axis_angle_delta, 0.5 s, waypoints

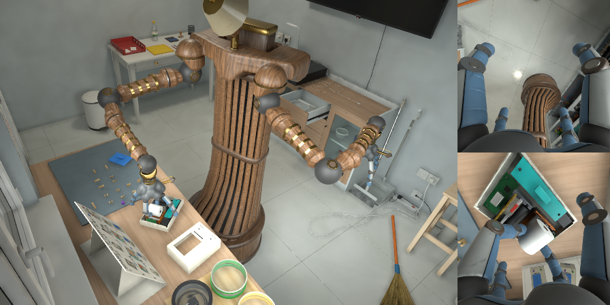R 625 -19 76, 1 3 -100, 94 33 1, 49, tips 0 -34 179, 116 0 177, 0 34 179, -116 0 177. L -153 714 211, 0 0 -100, 66 75 0, 195, tips 0 110 179, 110 0 179, 0 -110 179, -110 0 179. Base. Camera 1322 836 1279, -66 -42 -62, -58 82 6

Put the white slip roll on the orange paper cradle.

right position: 0.0 0.0 -0.5; gripper: 3.3; thumb: 0.0 0.8 -0.4; index: 0.0 0.0 0.0; middle: 0.0 -1.2 -0.5; ring: 0.0 0.0 0.0
left position: 0.0 0.0 0.0; rotation: 0.64 0.77 -0.03 0.1
base: 0.0 0.0 0.0
